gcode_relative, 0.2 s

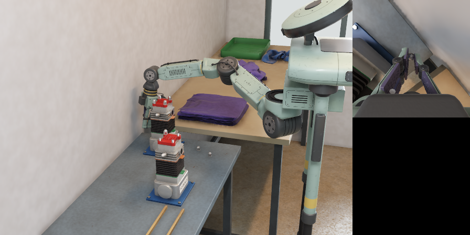R 860 -268 79, 16 9 -98, 66 -75 4, 12. Base. Camera 188 1638 992, 24 -88 -40, -97 -25 -3

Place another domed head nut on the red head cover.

G91 G1 X-4.9 Y8.3 Z46.1 A-2.4 B0.5 C11.9 S0.3
